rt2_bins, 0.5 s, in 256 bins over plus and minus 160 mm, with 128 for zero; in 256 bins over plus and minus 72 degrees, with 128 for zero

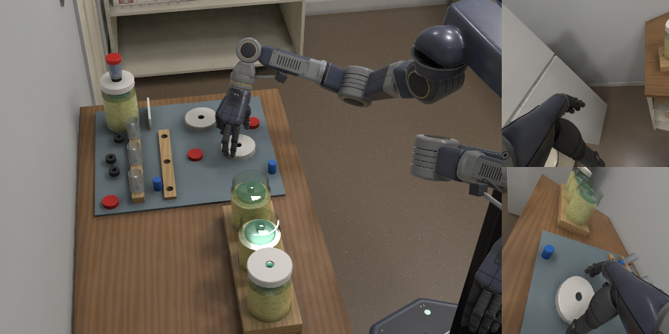R 382 -574 906, 0 0 -100, 82 58 0, 96, tips 15 -12 123, 24 105 124, 6 106 125, -10 40 66, -22 39 60. L 355 237 1084, 0 0 -100, -94 -34 0, 96, tips 15 12 123, 21 -106 124, 4 -106 125, -13 -107 122, -28 -104 102. Base. Camera 1147 697 2158, -39 -62 -67, -84 54 0

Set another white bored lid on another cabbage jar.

0 129 128 113 128 128 128 0 128 128 128 128 128 128 128 128 128 128 128 128 128 128 128 128 128 128 128 128 128 0 128 128 128 128 128 128 128 128 128 128 128 128 128 128 128 128 128 128
